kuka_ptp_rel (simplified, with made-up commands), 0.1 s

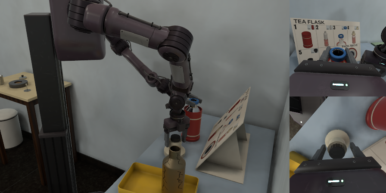R joints 75 25 -126 83 -47 -8 -137, 432 -151 63, 0 0 -100, 96 27 0, 81. L joints 37 30 -82 75 14 16 -131, 563 -43 203, 56 -81 -15, -82 -57 0, 49. Torso joints 927. Base. Camera 103 -1059 682, 18 91 -38, 98 -19 1

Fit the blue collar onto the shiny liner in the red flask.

R: PTP_REL {A1 -0.23, A2 -0.17, A3 -0.07, A4 -0.49, A5 0.20, A6 0.14, A7 -0.20}
L: GRIP(42.6)
